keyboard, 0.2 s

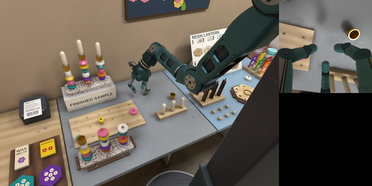R 25 642 715, 1 100 0, 99 0 15, 42, tips 0 -29 152, 26 15 153, -25 15 153. Base. Camera 730, 2 68 73, 100 -3 0

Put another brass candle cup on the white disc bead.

> d21 f13 w34
